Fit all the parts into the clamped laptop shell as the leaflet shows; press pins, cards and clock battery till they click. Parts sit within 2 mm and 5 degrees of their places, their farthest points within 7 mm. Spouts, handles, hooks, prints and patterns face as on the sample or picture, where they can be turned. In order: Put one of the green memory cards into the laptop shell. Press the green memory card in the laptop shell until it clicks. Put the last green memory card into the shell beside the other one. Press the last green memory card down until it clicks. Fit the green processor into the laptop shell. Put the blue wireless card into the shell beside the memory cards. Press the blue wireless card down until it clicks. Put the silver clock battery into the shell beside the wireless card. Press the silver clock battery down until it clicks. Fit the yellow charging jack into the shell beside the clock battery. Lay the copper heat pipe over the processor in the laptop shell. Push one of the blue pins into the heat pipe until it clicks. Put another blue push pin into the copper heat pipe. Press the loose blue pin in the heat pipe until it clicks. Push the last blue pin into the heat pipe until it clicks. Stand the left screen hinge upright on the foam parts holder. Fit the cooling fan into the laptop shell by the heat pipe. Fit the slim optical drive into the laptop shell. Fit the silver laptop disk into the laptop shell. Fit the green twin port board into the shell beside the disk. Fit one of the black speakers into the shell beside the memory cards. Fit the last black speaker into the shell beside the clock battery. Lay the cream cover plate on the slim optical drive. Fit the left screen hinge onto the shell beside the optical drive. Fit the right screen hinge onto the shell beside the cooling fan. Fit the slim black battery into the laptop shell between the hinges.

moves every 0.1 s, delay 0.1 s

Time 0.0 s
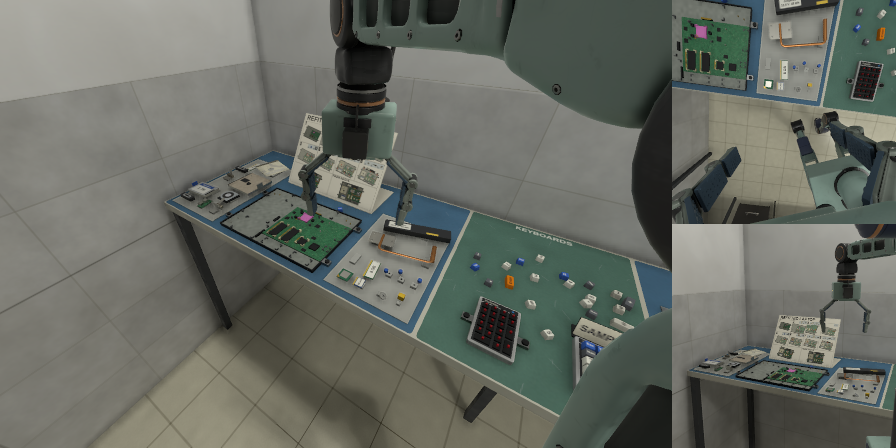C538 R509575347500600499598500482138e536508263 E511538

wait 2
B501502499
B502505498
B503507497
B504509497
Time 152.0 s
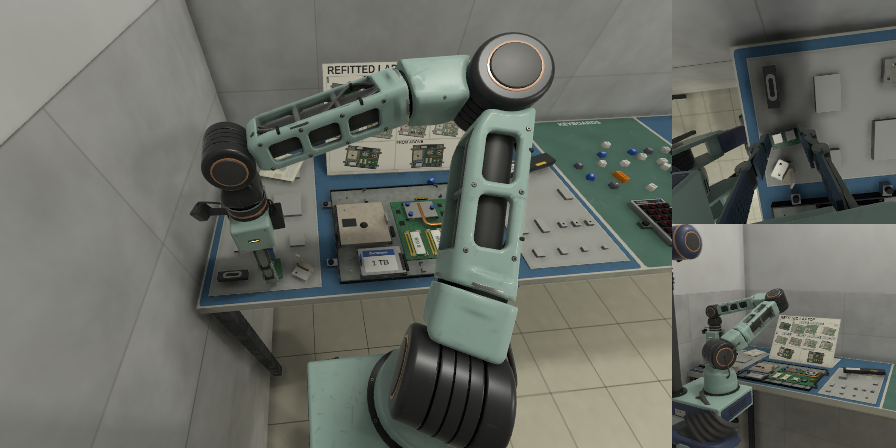C552 R466632322499600498476501597047e551546337 E494552

hold
hold
hold
hold
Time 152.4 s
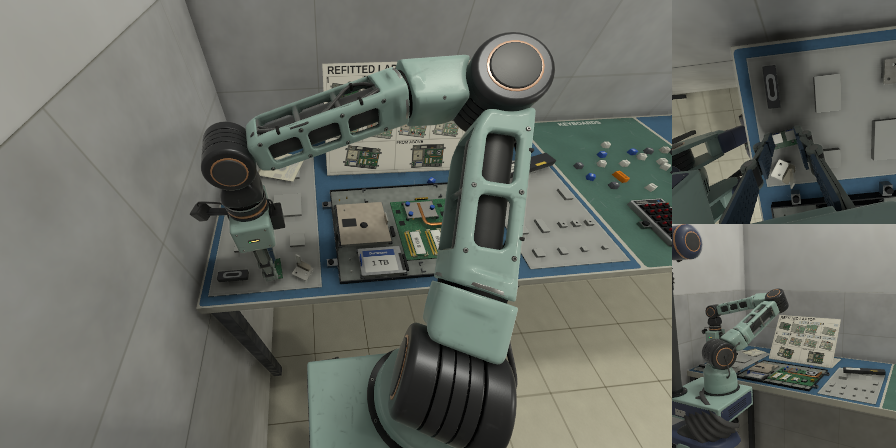C552 R466632322499600498476501597035e551546337 E494552

R501499500500500500490
R501493500
R501485500e504498498
R506473502e510495494
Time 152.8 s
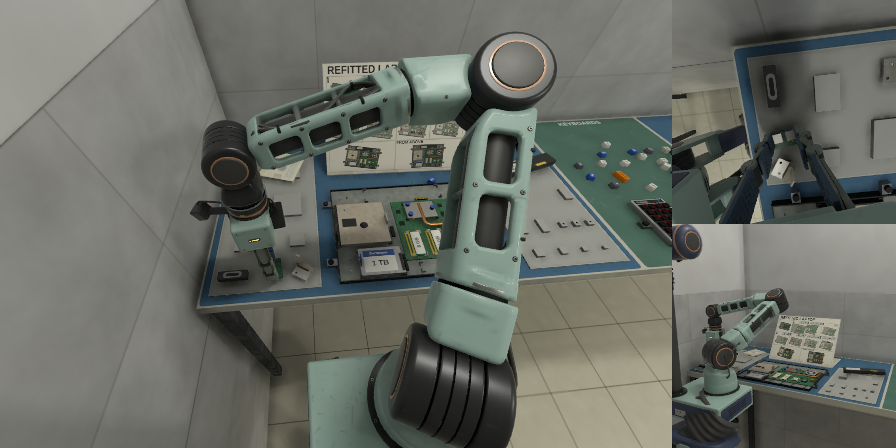C552 R466629322499600498476501597035e552546336 E494552

R515466506500502500500e519492489
R528472510500504500500e531496486
R539483512499504499500e540502484
R546492511499505499500e545506481
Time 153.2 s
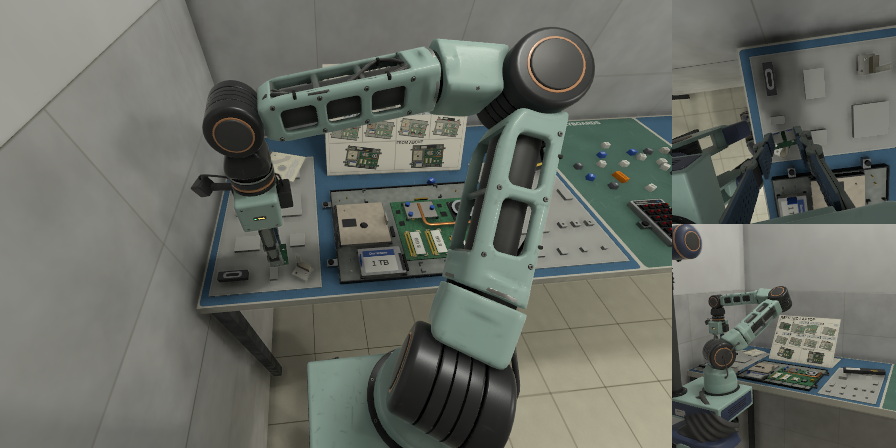C552 R473618324499600499478501598035e561544333 E494552

R547496507500505499500e546509479
R548500501500505499500e545511476
R547504496500505499500e542512474
R538515495500504499500e534514479
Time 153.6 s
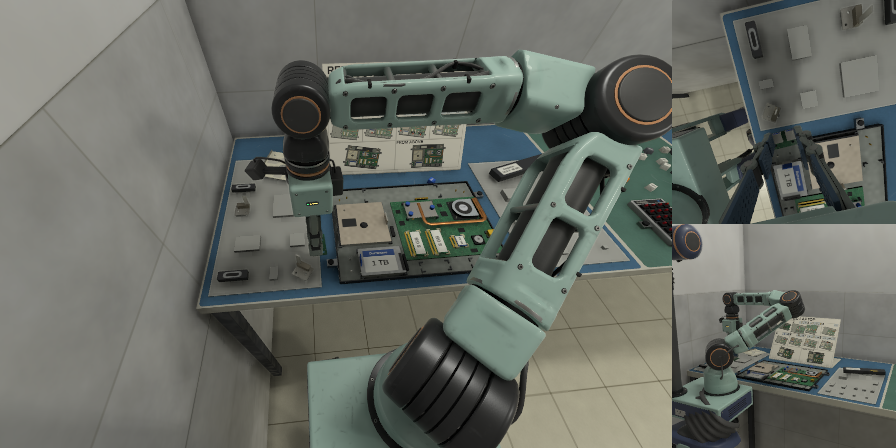C552 R493616327498600499485501599035e581548323 E494552

R525526496500503499500e522514488
R513528498e511511496
R506522499e504509501
R502516500e501505502
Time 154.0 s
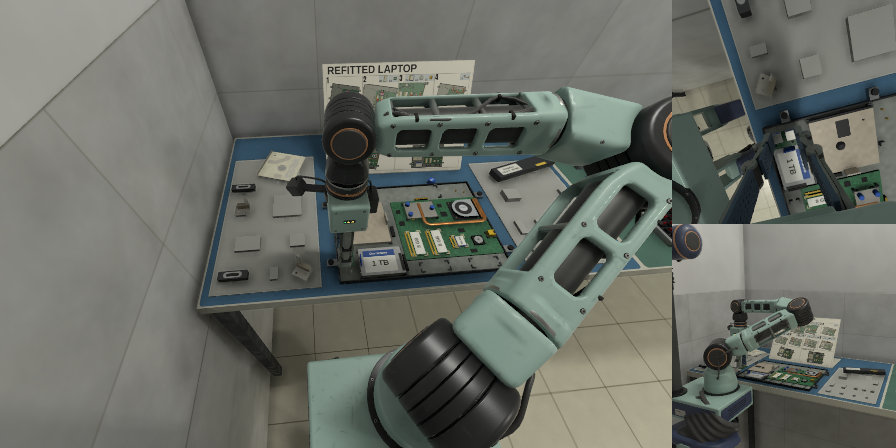C552 R505626326499600499490501599035e593555317 E494552

R500510500e500503502
R499505500
hold
hold
